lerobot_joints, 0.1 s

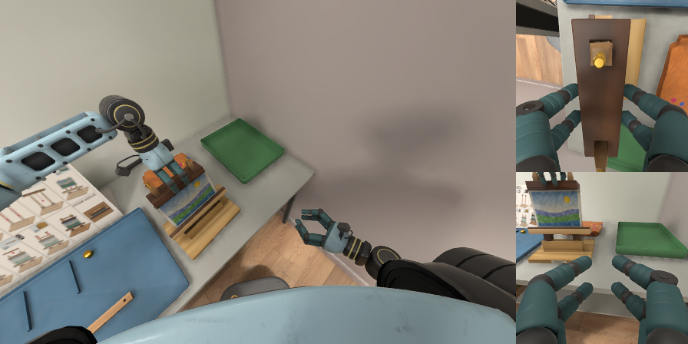R joints -53 -4 21 128 98 -61 -8, 297 -184 166, 71 67 -21, 68 -73 0, 22, tips 19 -19 131, 19 19 131, -19 19 131, -19 -19 131. L joints 81 51 -82 100 -83 92 90, 448 186 260, -17 -15 -97, 75 63 -23, 46, tips 19 30 130, 19 -32 131, -19 -32 131, -19 30 131. Torso joints 786. Base. Camera 125 -12 697, 58 -10 -81, -17 -99 0
{"right_j1.pos": -53.0, "right_j2.pos": -3.6, "right_j3.pos": 21.2, "right_j4.pos": 128.2, "right_j5.pos": 98.1, "right_j6.pos": -60.8, "right_j7.pos": -8.0, "right_grip.pos": 20, "right_thumb_x.pos": 18.6, "right_thumb_y.pos": -18.9, "right_thumb_z.pos": 130.6, "right_index_x.pos": 18.6, "right_index_y.pos": 19.2, "right_index_z.pos": 130.9, "right_middle_x.pos": -18.6, "right_middle_y.pos": 19.3, "right_middle_z.pos": 131.1, "right_ring_x.pos": -18.6, "right_ring_y.pos": -19.1, "right_ring_z.pos": 130.8, "left_j1.pos": 80.7, "left_j2.pos": 50.6, "left_j3.pos": -81.6, "left_j4.pos": 100.2, "left_j5.pos": -82.5, "left_j6.pos": 92.1, "left_j7.pos": 89.6, "left_grip.pos": 41, "left_thumb_x.pos": 18.6, "left_thumb_y.pos": 29.8, "left_thumb_z.pos": 130.4, "left_index_x.pos": 18.6, "left_index_y.pos": -31.9, "left_index_z.pos": 131.1, "left_middle_x.pos": -18.6, "left_middle_y.pos": -31.7, "left_middle_z.pos": 131.0, "left_ring_x.pos": -18.6, "left_ring_y.pos": 30.1, "left_ring_z.pos": 130.8, "t1.pos": 786.1, "forward.pos": 0.0, "left.pos": 0.0, "turn_left.pos": 0.0}

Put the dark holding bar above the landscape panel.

{"right_j1.pos": -53.0, "right_j2.pos": -3.6, "right_j3.pos": 21.2, "right_j4.pos": 128.2, "right_j5.pos": 98.1, "right_j6.pos": -60.8, "right_j7.pos": -8.0, "right_grip.pos": 20, "right_thumb_x.pos": 18.6, "right_thumb_y.pos": -19.0, "right_thumb_z.pos": 130.6, "right_index_x.pos": 18.6, "right_index_y.pos": 19.1, "right_index_z.pos": 131.6, "right_middle_x.pos": -18.6, "right_middle_y.pos": 19.4, "right_middle_z.pos": 131.3, "right_ring_x.pos": -18.6, "right_ring_y.pos": -18.6, "right_ring_z.pos": 130.9, "left_j1.pos": 81.3, "left_j2.pos": 50.5, "left_j3.pos": -81.2, "left_j4.pos": 99.8, "left_j5.pos": -82.0, "left_j6.pos": 92.9, "left_j7.pos": 89.5, "left_grip.pos": 49, "left_thumb_x.pos": 18.7, "left_thumb_y.pos": 35.3, "left_thumb_z.pos": 130.4, "left_index_x.pos": 18.6, "left_index_y.pos": -37.4, "left_index_z.pos": 131.1, "left_middle_x.pos": -18.6, "left_middle_y.pos": -37.6, "left_middle_z.pos": 131.0, "left_ring_x.pos": -18.6, "left_ring_y.pos": 35.6, "left_ring_z.pos": 130.8, "t1.pos": 786.1, "forward.pos": 0.0, "left.pos": -0.1, "turn_left.pos": 0.0}
